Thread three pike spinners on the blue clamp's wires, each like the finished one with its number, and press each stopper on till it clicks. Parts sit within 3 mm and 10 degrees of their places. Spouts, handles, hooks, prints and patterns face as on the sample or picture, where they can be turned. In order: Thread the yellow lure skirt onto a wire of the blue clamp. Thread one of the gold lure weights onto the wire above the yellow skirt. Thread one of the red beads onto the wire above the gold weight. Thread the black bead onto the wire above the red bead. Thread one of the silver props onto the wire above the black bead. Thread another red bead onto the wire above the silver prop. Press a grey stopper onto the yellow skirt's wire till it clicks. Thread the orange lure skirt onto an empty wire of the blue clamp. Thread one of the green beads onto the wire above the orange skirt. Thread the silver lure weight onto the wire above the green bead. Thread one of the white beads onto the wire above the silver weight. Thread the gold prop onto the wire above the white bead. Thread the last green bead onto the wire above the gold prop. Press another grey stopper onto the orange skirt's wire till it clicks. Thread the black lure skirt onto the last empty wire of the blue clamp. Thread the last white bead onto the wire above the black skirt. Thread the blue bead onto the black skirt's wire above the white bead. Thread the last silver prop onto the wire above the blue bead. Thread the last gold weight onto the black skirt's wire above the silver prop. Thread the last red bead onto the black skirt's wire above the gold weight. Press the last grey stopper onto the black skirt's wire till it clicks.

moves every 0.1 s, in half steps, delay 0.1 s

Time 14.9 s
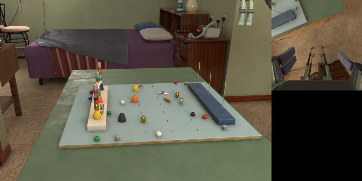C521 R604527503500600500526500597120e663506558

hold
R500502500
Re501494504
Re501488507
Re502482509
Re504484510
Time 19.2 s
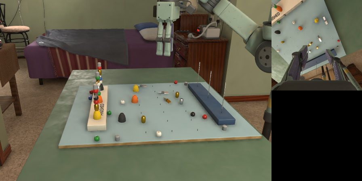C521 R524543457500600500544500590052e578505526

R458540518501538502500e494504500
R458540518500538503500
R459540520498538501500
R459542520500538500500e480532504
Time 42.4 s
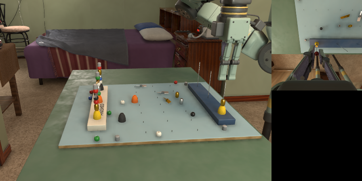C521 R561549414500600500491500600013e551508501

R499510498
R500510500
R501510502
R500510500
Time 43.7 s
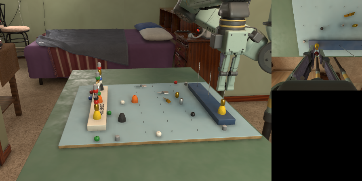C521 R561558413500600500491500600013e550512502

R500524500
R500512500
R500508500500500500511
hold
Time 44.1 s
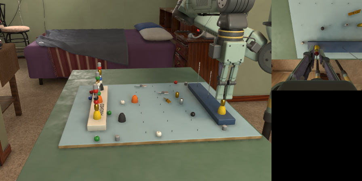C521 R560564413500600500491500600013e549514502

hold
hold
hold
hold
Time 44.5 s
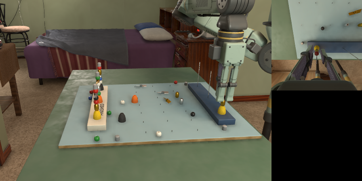C521 R560564413500600500491500600024e549514502

R500478500500500500504
R500456500500498500500
R496438501500492500500e507478496
R489434502502484499500e505480493
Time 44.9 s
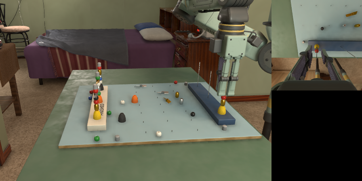C521 R560558414500600500489500599028e549513502

R480446504502476499500
R477464504500468500500
R476484505500464500500
R474496507500462500500
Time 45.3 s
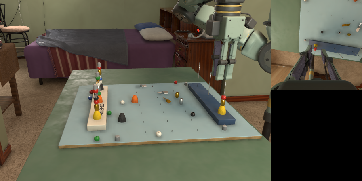C521 R557548414500600500471500596028e549512501

R473506505500462500500e494516502
R473512505500462500500e505502509
R473518505501464502500e502506509
R474522504501464502500e499510508
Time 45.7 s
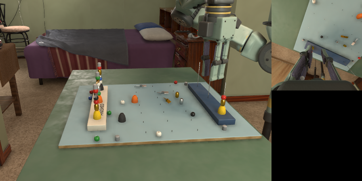C521 R551549416501600500446500584028e548516501

R474528504500464500500e502508511
R474532507500464500500e501516513
R476538505498464501500e501518513
R476548505498466501500e505514515
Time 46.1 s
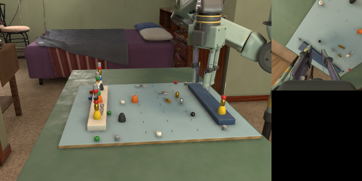C521 R545556417501600500426500567028e547518503

R483556504500474500500e503516513
R490558504500484500500
R496550501
R497538500
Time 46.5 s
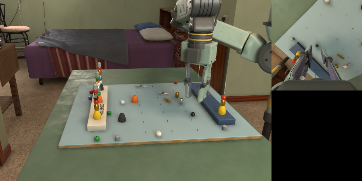C521 R542567417501600500416500554028e548522506

R500522500
R500514500
hold
R500502500
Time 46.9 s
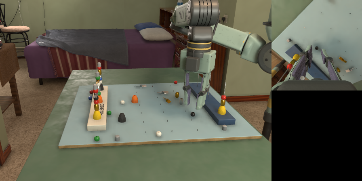C521 R542572417500600500416500554028e547525506

hold
hold
R500516500
R500532500
R501536502
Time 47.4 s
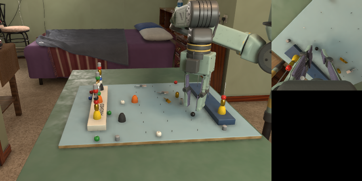C521 R542574417500600500416500554028e547526506

R501526502
R502518499
R499512498
hold
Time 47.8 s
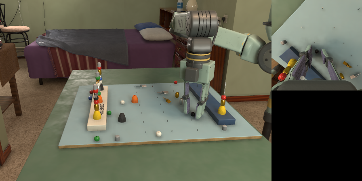C521 R542579417500600500416500554028e546529507

hold
hold
R501500502500500500481
hold
R500502500
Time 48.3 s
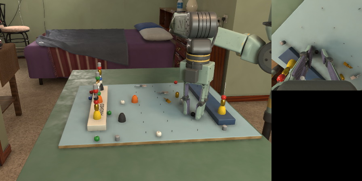C521 R542580418500600500416500554026e546529507

hold
hold
hold
hold
R500500500500500500497
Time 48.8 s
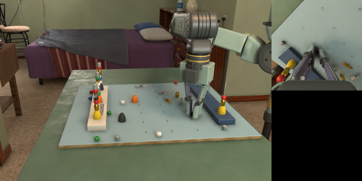C521 R542580417500600500416500554012e546530507

R500500500500500500497
R500500500500500500497
R500500500500500500497
R500500500500500500497
R500500500500500500497
R500500500500500500497
R500500500500500500497
R500500500500500500497
R500492500500500500497
R500480500500500500497
R502458499501500502497
R504434499500502500497
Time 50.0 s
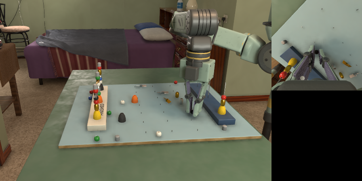C521 R542577417500600500416500554012e546529507

R509416498500510500497
R516410497500522500497
R523422496500530500497
R527436495500534500497e522442494
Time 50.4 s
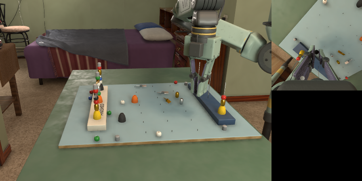C521 R545560417500600500422500562012e548520505

R527450495500536500497
R527462495500536500497
R526472496502536499497
R527476495502536499497
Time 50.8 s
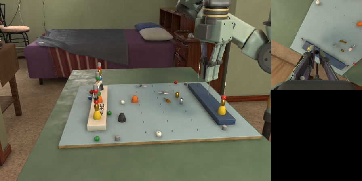C521 R550550416499600500441500580012e553509504

R527480495499536498497e503488495
R527486495499536498497e498498494
R526492496500536500497e499496493
R527496495500536500500e498498494
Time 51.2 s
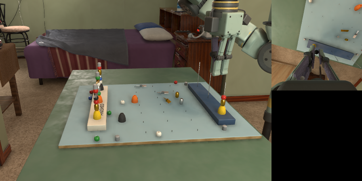C521 R556546415500600500464500593012e554505503

R526500493500532500500e495500494
R520508496500528500497e495502494
R516512497502522499497e490508495
R510514499500514497497e486518496
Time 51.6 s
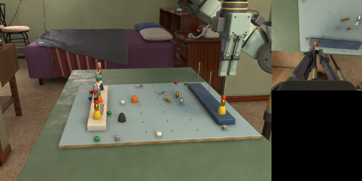C521 R561547414499600500486500599012e554505502

R504512499499506498497e487518498
R503510500500502500497e493510498
R503506500500502500497e497504500
R500504500
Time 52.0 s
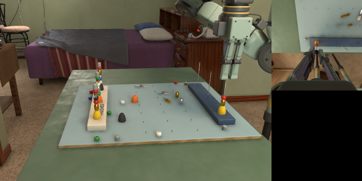C521 R562549414500600500490500600012e552507501

R500502500500500500497
R500500500500500500497
R500500500500500500497
R500502500500500500497
R500506500500500500497
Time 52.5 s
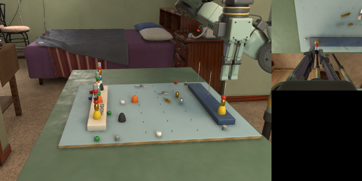C521 R562549414500600500491500600012e551508501

R500508500500500500497
R500510500500500500497
R500510500500500500497
R500510500500500500497
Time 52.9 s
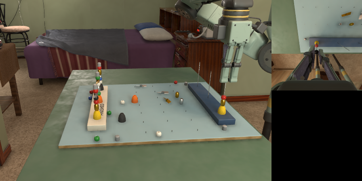C521 R562551414500600500491500600012e551508501

R500506500500500500497
R500504500498500501497
R500502500498500501497
R500500500500500500497
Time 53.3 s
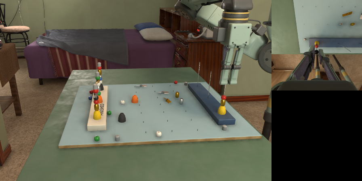C521 R562553414500600500491500600012e551509502

R500498500500500500497
hold
R500502500
R500514500500500500497
R500526500500500500497
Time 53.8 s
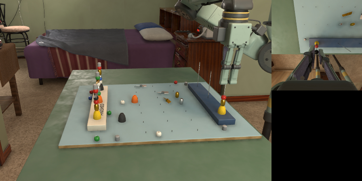C521 R562552414500600500491500600012e551509502

R500532500500500500497
R498530501500500500497
R500524500500500500497
R500516500500500500497
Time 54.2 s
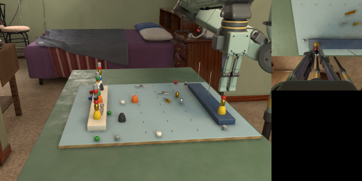C521 R562558414500600500491500600012e550511502

R500510500500500500497
R500506500500500500512
R500504500
hold
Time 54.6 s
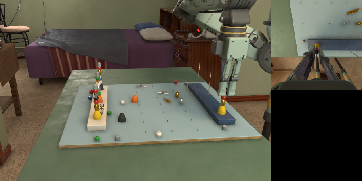C521 R562561414500600500491500600013e550513502

hold
hold
hold
R500478500
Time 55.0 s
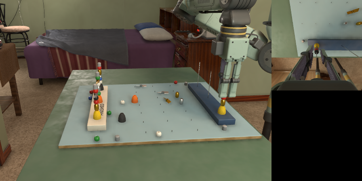C521 R562561414500600500491500600024e550513502

R498458501
R495446507
R488448516
R469460537
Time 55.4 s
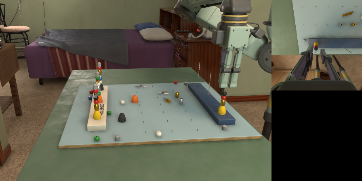C521 R561553415500600500491500600024e551511502

R453480556e524520546
R440500571
R435514578502502499500e541528565
R432524580e552518566
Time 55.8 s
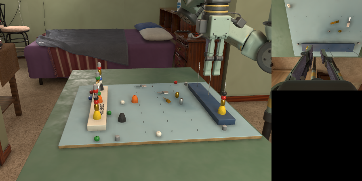C521 R551549427500600499491501600024e555515511

R435530580501502502500e560506560
R436534576e556508552
R435540578501502502500e546516544
R438544575501502502500e546508537
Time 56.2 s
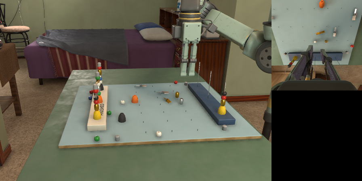C521 R537556443501600500492500600024e566518524

R439548574e540508531
R447548564
R455548552
R468540536501502502500
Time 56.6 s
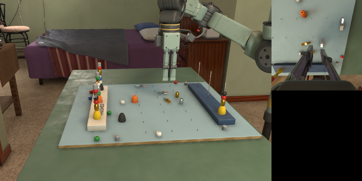C521 R526566458501600500493500600024e574521531

R482528519
R492516509
R495512504
hold
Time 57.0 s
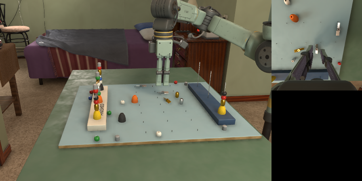C521 R522571462500600500494500600024e575526533

hold
hold
hold
R500516500500502500500
R503532500500506500500
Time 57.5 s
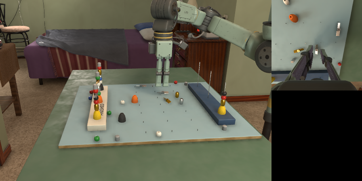C521 R522572462500600501494499600024e575526533

R503536500
R502528499
R500518500
R500510500
